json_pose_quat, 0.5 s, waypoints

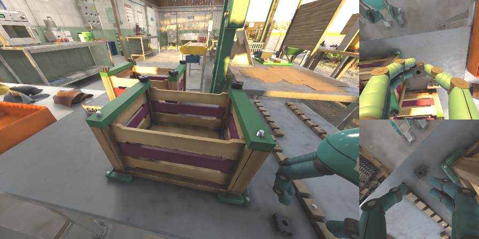R 296 -172 76, 0 1 -100, 64 77 1, 40, tips 0 -29 145, 12 28 146, -12 28 147. L 298 326 251, 0 0 -100, 19 98 0, 16, tips 0 17 145, 12 -14 145, -12 -18 147. Base. Head 10 36. Camera 194 16 296, 79 14 -59, 18 -98 0
{"right": {"position": [0.296, -0.172, 0.076], "rotation": [0.003, -0.338, -0.941, -0.005], "gripper": 0.040, "thumb": [0.000, -0.029, 0.145], "index": [0.012, 0.028, 0.146], "middle": [-0.012, 0.028, 0.147]}, "left": {"position": [0.298, 0.326, 0.251], "rotation": [0.001, 0.094, 0.996, 0.000], "gripper": 0.016, "thumb": [0.000, 0.017, 0.145], "index": [0.012, -0.014, 0.145], "middle": [-0.012, -0.018, 0.147]}, "base": [0.000, 0.000, 0.000], "head": [0.180, 0.634]}

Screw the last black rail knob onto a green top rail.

{"right": {"position": [0.295, -0.170, 0.074], "rotation": [0.003, -0.299, -0.954, -0.005], "thumb": [0.000, -0.030, 0.146], "index": [0.012, 0.028, 0.147], "middle": [-0.012, 0.027, 0.147]}, "left": {"gripper": 0.000, "thumb": [0.000, 0.012, 0.144], "index": [0.012, -0.012, 0.146], "middle": [-0.012, -0.012, 0.145]}}
